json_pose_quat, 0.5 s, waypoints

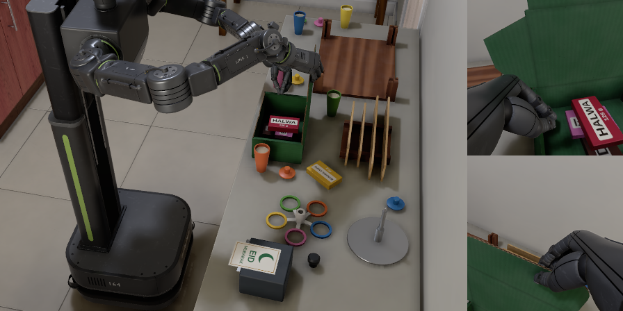R 648 -57 284, 14 47 -87, 99 -3 15, 0, tips 13 35 104, 18 46 105, 3 45 105, -11 45 103, -24 44 92. L 561 73 106, 10 -57 -82, -99 -17 0, 0, tips 11 -34 104, 18 -41 105, 3 -42 105, -10 -42 102, -23 -44 92. Base. Camera 664 -1465 1257, -12 72 -68, 99 16 0
{"right": {"position": [0.648, -0.057, 0.284], "rotation": [0.118, -0.683, -0.686, -0.223], "gripper": 0.000, "thumb": [0.013, 0.035, 0.104], "index": [0.018, 0.046, 0.105], "middle": [0.003, 0.045, 0.105], "ring": [-0.011, 0.045, 0.103], "little": [-0.024, 0.044, 0.092]}, "left": {"position": [0.561, 0.073, 0.106], "rotation": [0.193, 0.729, -0.614, 0.232], "gripper": 0.000, "thumb": [0.011, -0.034, 0.104], "index": [0.018, -0.041, 0.105], "middle": [0.003, -0.042, 0.105], "ring": [-0.010, -0.042, 0.102], "little": [-0.023, -0.044, 0.092]}, "base": [0.000, 0.000, 0.000]}

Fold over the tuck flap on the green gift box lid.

{"right": {"position": [0.631, -0.057, 0.282], "rotation": [0.061, -0.664, -0.694, -0.272], "thumb": [0.016, 0.057, 0.094], "index": [0.017, 0.035, 0.101], "middle": [0.004, 0.041, 0.102], "ring": [-0.010, 0.040, 0.101], "little": [-0.023, 0.042, 0.091]}, "left": {"position": [0.561, 0.073, 0.101], "thumb": [0.012, -0.038, 0.102], "index": [0.018, -0.040, 0.105], "middle": [0.003, -0.042, 0.104]}}
